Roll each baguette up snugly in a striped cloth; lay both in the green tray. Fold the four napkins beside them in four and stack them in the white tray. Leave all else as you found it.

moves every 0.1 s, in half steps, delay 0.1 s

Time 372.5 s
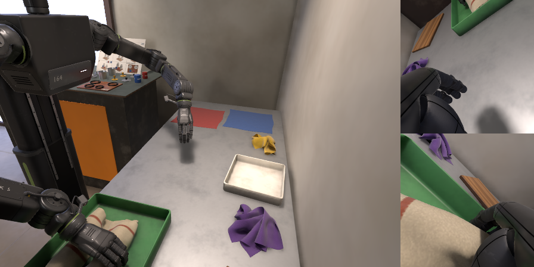C528 R448639338524597493593474475053t513506605i517571606m504573605r490569602l477578591e364551327 L483617464500600505491495599081t513511603i518411604m504410605r489409602l476412586e444555545

Rt500500499
hold
Rr500499500
Rt500501500i500499500m500499500r500498500
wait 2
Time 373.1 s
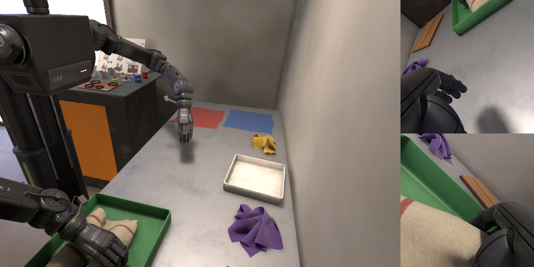C528 R448639338525597493593474475054t512506604i517572605m504572605r490568602l477578591e364551327 L483617464500600505491495599081t513511603i518411604m504410605r489409602l476412586e444555545

hold
hold
R499500502
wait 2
R499496502
R499490502502500501500
R496482502
R495474501501500503500
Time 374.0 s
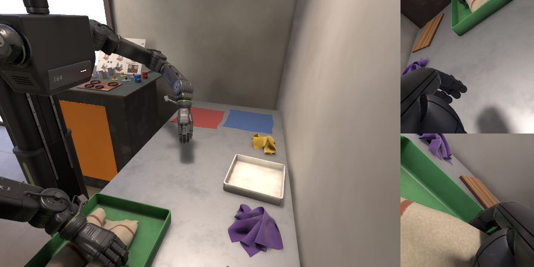C528 R448638338524597493594475475054t512505604i517571605m504572605r490567602l477578591e364551327 L483617464500600506491495599081t513511603i518411604m504410605r489409602l476412586e444555545

R494464503501500505500
R494456503503500506500
R494450503502500508500
R496446507502500508500
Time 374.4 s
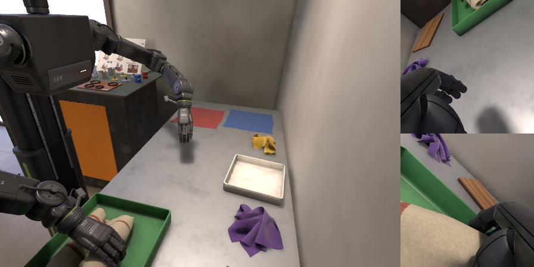C528 R447632338521598494594478475054t512505604i517571605m504572605r490567602l477578591e362547326 L483617464500600506491495599081t513511603i518411604m504410605r489409602l476412586e444555545

R501440510502500508500
R509434517504500509500
R516426524504500509500
R525422533503500511500
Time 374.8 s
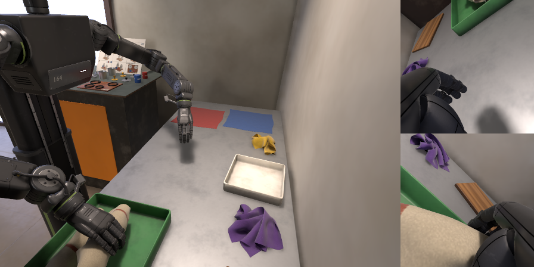C528 R448622340516599495595483475054t512505604i517571606m504572605r490567602l477577591e361541324 L483617464500600506491495599081t513511603i518411604m504410605r489409602l476412586e444555545

R535420544503500511500
R544422556503500511500
R550432564502500508500e555500502
R556442570501500505500e567504505
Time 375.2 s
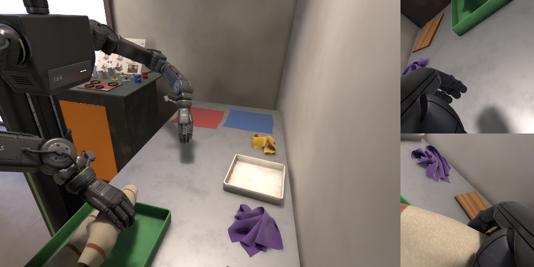C528 R454610347510599497596489474054t512505604i517571606m504572605r490567603l477577591e364538323 L483617464500600506491494599081t513511603i518411604m504410605r489409602l476412586e444555545

R561454578
R565464583501500503500
R567472588
R570476590
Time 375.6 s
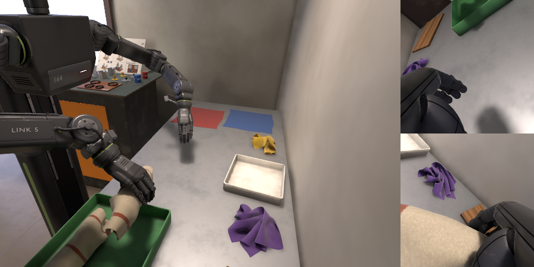C528 R464602360508600497596492474054t512505604i517571606m504572605r490567603l477577591e376539325 L483617464500600506491494599081t513511603i518411604m504410605r489409602l476412586e444555545

R567478588
R563480586
R556480575e582510539
R547484562
